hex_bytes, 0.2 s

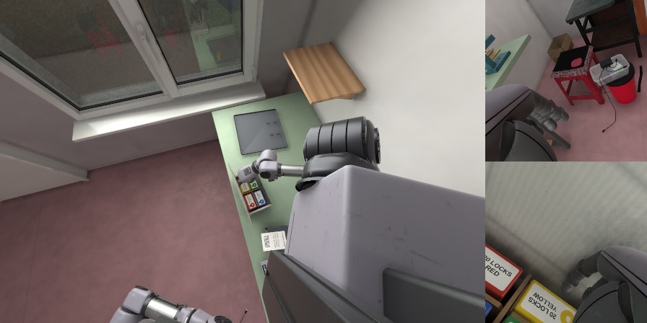R 17 863 217, -3 100 -1, -93 -3 -36, 30, tips 24 20 124, 24 90 125, 5 40 64, -11 40 66, -27 37 59. L -319 854 -372, -9 100 -1, -78 -6 62, 96, tips 15 12 123, 26 -105 124, 5 -106 125, -16 -106 122, -40 -102 103. Base. Head -74 69. Camera 924, 0 93 36, 100 0 0

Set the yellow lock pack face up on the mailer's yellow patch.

800800800800800800AB37F882580A8027EF802800800800800800800800800800800800800800800800000800800800800800800800800800800800800800800800800800800800800
